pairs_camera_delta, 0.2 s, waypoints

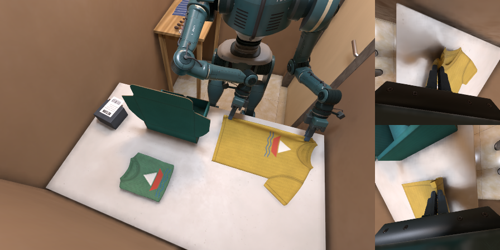R 219 -42 900, -24 78 57, 31 -49 81, 4. L 556 60 830, -8 84 54, -31 49 -81, 4. Base. Camera 832, -4 -49 -87

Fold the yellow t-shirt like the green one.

R: position x=+5 y=-5 z=+16 rotation rx=-0.6 ry=-0.3 rz=+0.2 grip=+2 | L: position x=+5 y=-5 z=+17 rotation rx=-0.3 ry=-0.1 rz=+0.0 grip=-4 | base forward=+0 left=+0 turn_left=+0.0
